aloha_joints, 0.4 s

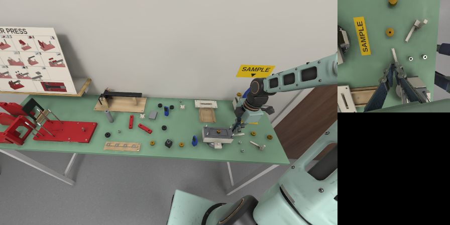R joints 37 37 37 114 -34 41 -91, 469 -55 37, -1 0 -100, -92 -39 1, 7. Torso joints 372. Base. Camera -7 157 653, 61 18 -77, 29 -96 0
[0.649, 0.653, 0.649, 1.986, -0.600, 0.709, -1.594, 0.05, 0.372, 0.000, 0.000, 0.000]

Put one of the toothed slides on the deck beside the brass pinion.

[0.711, 0.562, 0.727, 1.969, -0.511, 0.809, -1.664, 0.00, 0.372, 0.000, 0.000, 0.000]
